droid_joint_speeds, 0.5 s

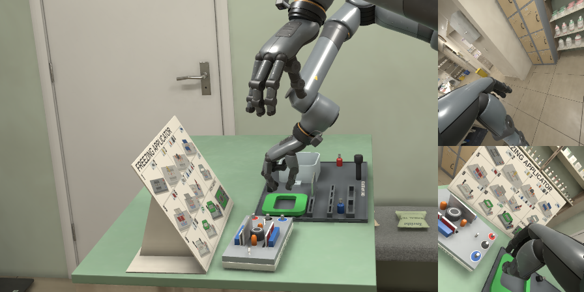R joints 103 59 -120 103 -122 52 -84, 569 -184 109, 0 -8 -100, 97 -23 2, 19, tips 16 29 124, 25 64 125, 6 64 125, -13 41 66. L joints 101 82 -72 83 -106 97 -117, 602 337 463, 0 0 -100, -71 -70 0, 96, tips 17 13 122, 29 -106 123, 6 -107 125, -18 -107 121. Torso joints 759. Camera 682 1517 748, 2 -96 -29, -100 0 -7

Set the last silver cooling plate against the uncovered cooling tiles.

[-0.10, 0.93, -0.11, 0.48, -0.35, -0.28, -0.30, 0.80, 0.000, 0.000, 0.000, 0.000, 0.000, 0.000, 0.000, 0.000, 0.000, 0.000, 0.000, 0.000, 0.00, 0.00, 0.00, 0.00, 0.00, 0.00, 0.00, 0.00, 0.000, 0.000, 0.000, 0.000, 0.000, 0.000, 0.000, 0.000, 0.000, 0.000, 0.000, 0.000, 0.001]
